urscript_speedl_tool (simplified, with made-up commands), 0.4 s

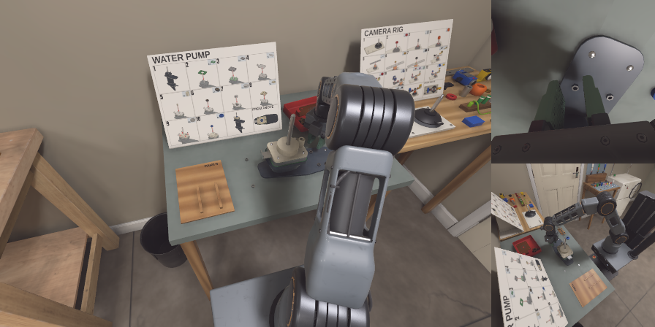R 238 541 577, 0 100 0, 72 0 -69, 26. Base. Head -14 49. Camera 590, 0 75 66, 100 0 0

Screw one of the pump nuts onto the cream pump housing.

speedl(in_tool([-0.011, 0.001, 0.047, 0.00, 0.00, 0.02]), a=5)
rq_move(185)
set_base([0.000, 0.000, 0.000])
set_head([0.00, 0.00])
